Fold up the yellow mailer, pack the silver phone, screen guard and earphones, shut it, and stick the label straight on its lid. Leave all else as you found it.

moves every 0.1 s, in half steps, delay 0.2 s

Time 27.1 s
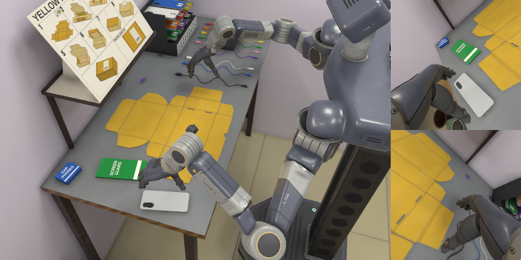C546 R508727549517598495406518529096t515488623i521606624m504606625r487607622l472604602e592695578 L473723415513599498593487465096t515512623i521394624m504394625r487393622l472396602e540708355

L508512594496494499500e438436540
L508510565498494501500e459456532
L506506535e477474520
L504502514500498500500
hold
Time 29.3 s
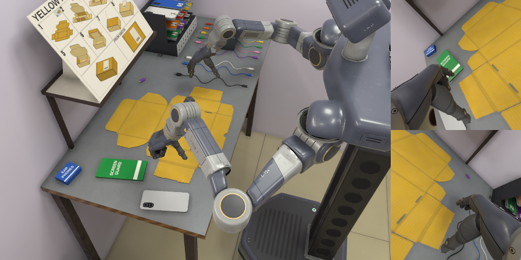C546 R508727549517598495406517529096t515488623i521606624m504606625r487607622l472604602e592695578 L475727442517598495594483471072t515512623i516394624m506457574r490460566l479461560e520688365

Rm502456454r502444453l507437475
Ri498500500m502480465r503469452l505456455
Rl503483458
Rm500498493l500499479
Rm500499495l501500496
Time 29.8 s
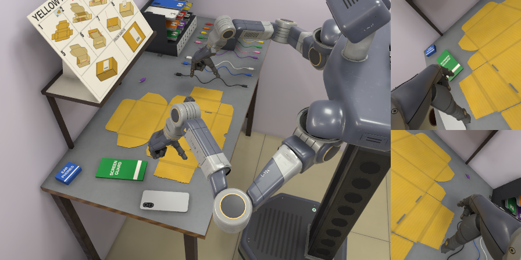C546 R508727549517598495406517529072t515488623i516604624m506545580r490540575l478538573e592695578 L475727442517598495594483471072t515512623i516394624m506457574r490460566l479461560e520688365

R497514497r501500498l501500498 L499512504
R487542494 L492542514
R479562492r500500498l500501498 L486562521
R479566492r500500498e491526487 L488566521
R486558492r500500498e495522490 L491558516
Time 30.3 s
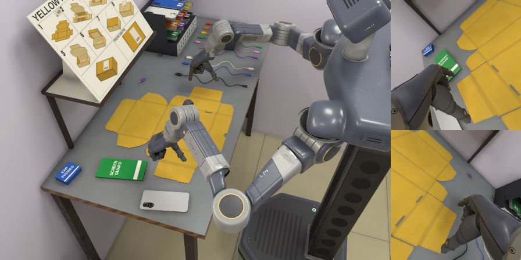C546 R506733549517598495406518529072t515488623i516605624m506543574r490540569l479538560e591697577 L473733444517598495594482471072t515512623i516394624m506457574r490460566l479461560e520691366

R493546494e498522491 L498546508
R499536496e502520492 L501536502502502501500
R502530499e504514495 L502530501
R502522499 L502522499
hold
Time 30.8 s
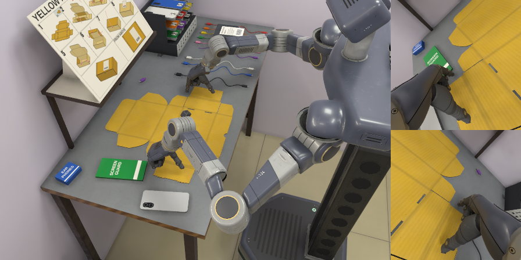C546 R503747547517598495406518529072t515488623i516606624m506543574r490540567l479539560e591704574 L471747447517598495594482470072t515512623i516394624m506457574r490460566l479461560e520698369

hold
R499510502
hold
R508508500 L507508498
R520504495 L516502494
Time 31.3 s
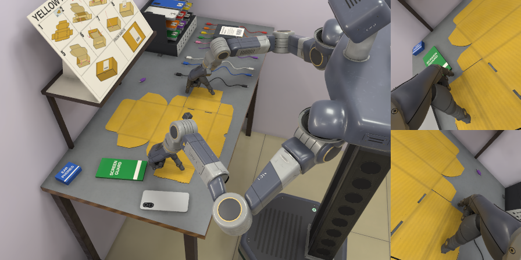C546 R503748547514599495406515529072t515488623i515605624m506543574r490540567l479539560e591705574 L471748447515599496594485470072t515512623i515394624m506457574r490460566l479461560e521700369

R531498492499502496500 L526498491i501502501e505494489
R541496489 L536496490e508494486
R547496489i500496502 L543496489i500505502e510498486
R550496487499502498500 L545498488499502498500
R550498487i500497501 L545498490i500504501
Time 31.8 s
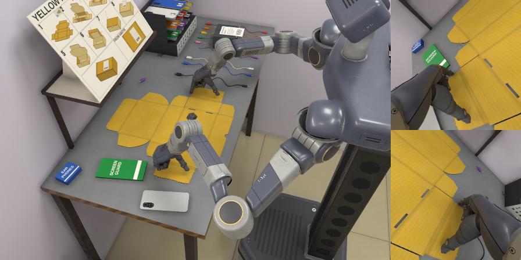C546 R509748545515599495406516530073t515488623i515608623m506543574r490540567l479539560e596706575 L477748446516599496594484470072t515512623i515393623m506457574r490460566l479461560e523699367

R547500489 L543500489
R547500489501502498500 L543500489500502500500
R549500489e532502503 L545500490i500501501
R540500491i500502499 L536500492
R520500495 L518500495i500501500
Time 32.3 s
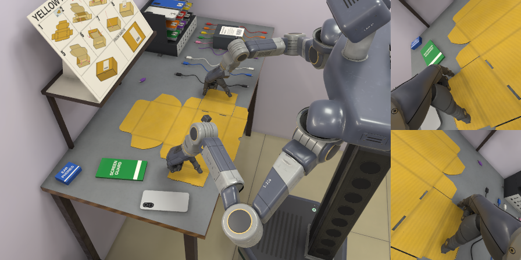C546 R522748542516599495407517532070t515488623i515603625m506543574r490540567l479539560e605709575 L488748443516599495593484468071t515512623i515396624m506457574r490460566l479461560e528701362

Ri500503499 Li500501500
Ri500504499 Li500499500
Ri500505498
hold
Ri500503499
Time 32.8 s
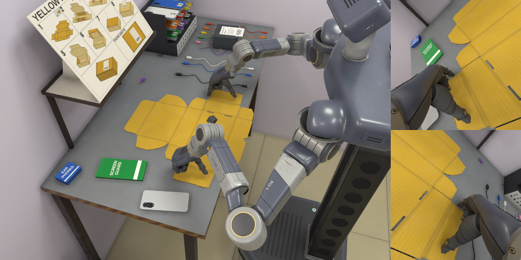C546 R526748541516599495407517532071t515488623i515604624m506543574r490540567l479539560e609709576 L492748442516599495593483468071t515512623i515396624m506457574r490460566l479461560e530702360

Li501499499
hold
R498492499 L499494502t500494501i500506501
R492476500500496500500i500499500 L490480505t500488501i500512501
R489464495503488503500i500498501 L481472509t500488501i500511500e478478512
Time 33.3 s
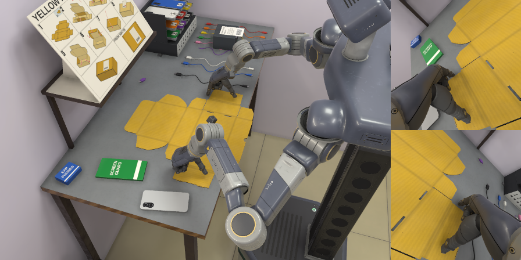C546 R526747541516599495407517532073t515488623i515608623m506543574r490540567l479539560e609709576 L492748442516599495593483468070t515512623i516397625m506457574r490460566l479461560e529702360

R497464480509474505500 L475476514t500489498i500506499
R510470465513458506500 L473484521500498500500t500489492i500508489
R517476455516446509500e504478509 L469494527t500487485i500511483
R523480450518442509500e507478510 L466500530500496500500t501489485i501510484
R523480448518440509500e506480508 L464502531499496502500t500492491i500505494
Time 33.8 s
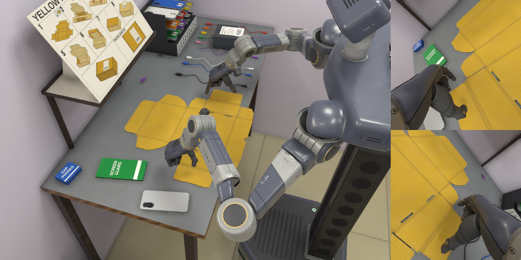C546 R525739536513599506401512508072t515488623i515606624m506543574r490540567l479539560e606705577 L485742446516599495594483469041t515492620i515416621m506457574r490460566l479461560e524698364

R523480448516440509500e504482507 L461502533t500492497i500506499m500500499r500500499l500499498
R521486448516442509500e498482506 L463502533501496502500t500499499i500499500m500499500r500501500l500499500
R515494448512444510500 L463504533t500496500i501505497m500500499r500500499l500500499
R507504446506448508500 L463504533501496502500t501489498i502512494m500500497r500500497l501500497
R499514446504452507500 L464504531t501483495i503519491l501500497
